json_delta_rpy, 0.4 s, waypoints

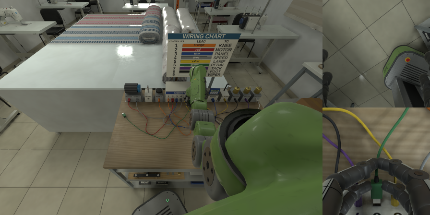R 517 -523 50, -4 2 -100, 48 88 0, 0, tips 18 -3 146, 18 6 146, -18 14 146, -18 -14 146. L 299 499 26, 0 0 -100, 38 -93 0, 126, tips 18 74 147, 18 -74 147, -18 -74 147, -18 74 147. Base. Head -30 50. Camera 100 -39 721, 56 -32 -76, -50 -87 0

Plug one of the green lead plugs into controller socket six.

{"right": {"position": {"x": 10.6, "y": -5.5, "z": 0.1}, "rotation": {"roll": 0.4, "pitch": -0.4, "yaw": 0.0}, "thumb": {"thumb_x": -0.4, "thumb_y": 27.4, "thumb_z": -18.2}, "index": {"index_x": 0.0, "index_y": -38.8, "index_z": -28.4}, "middle": {"middle_x": 0.0, "middle_y": -39.8, "middle_z": -26.4}, "ring": {"ring_x": 0.0, "ring_y": 39.2, "ring_z": -25.4}}, "left": {"position": {"x": -0.2, "y": 0.2, "z": -0.1}, "rotation": {"roll": -0.1, "pitch": 0.0, "yaw": 0.0}}, "base": {"forward": 0.1, "left": 0.3, "turn_left": 0.0}}
